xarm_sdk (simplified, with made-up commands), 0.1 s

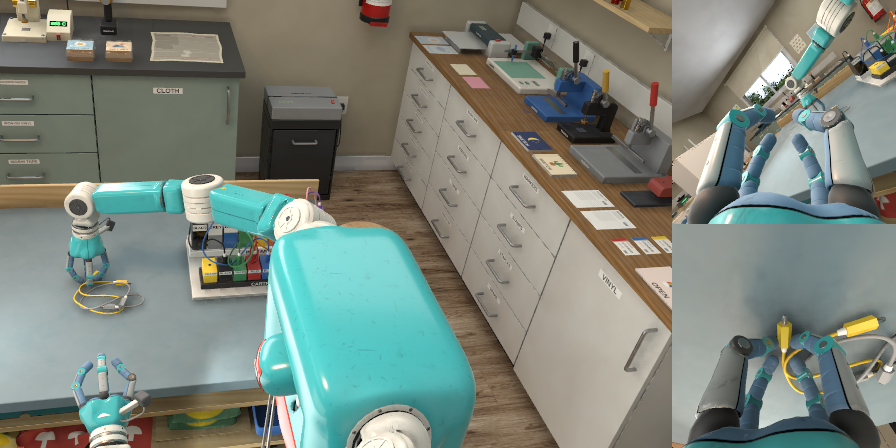R 477 -610 14, 2 9 -100, -15 98 9, 22, tips 0 -17 123, 18 0 124, 0 18 124, -18 0 124. L 419 -150 183, 8 -96 26, -100 -8 1, 30, tips 0 22 123, 22 0 123, 0 -22 123, -22 0 123. Base. Camera 324 747 1123, -26 -78 -56, -96 24 12
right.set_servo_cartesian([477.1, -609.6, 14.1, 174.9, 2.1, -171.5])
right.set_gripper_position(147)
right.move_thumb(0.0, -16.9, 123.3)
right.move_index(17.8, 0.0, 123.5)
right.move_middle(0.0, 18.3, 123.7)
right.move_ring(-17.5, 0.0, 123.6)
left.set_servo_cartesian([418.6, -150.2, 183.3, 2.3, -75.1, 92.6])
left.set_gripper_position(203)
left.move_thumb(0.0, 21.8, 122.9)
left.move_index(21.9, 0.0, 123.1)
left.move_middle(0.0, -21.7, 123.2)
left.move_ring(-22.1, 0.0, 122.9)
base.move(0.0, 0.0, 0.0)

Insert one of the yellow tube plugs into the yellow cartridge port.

right.set_servo_cartesian([477.0, -609.5, 13.7, 174.8, 2.1, -171.5])
right.set_gripper_position(79)
right.move_thumb(0.0, -10.9, 120.3)
right.move_index(8.8, 0.0, 119.5)
right.move_middle(0.0, 9.3, 119.7)
right.move_ring(-8.5, 0.0, 119.6)
left.set_servo_cartesian([418.6, -150.3, 183.4, 2.3, -75.1, 92.6])
left.move_thumb(0.0, 21.4, 122.9)
left.move_index(21.7, 0.0, 123.0)
left.move_middle(0.0, -21.0, 123.4)
left.move_ring(-21.9, 0.0, 123.5)
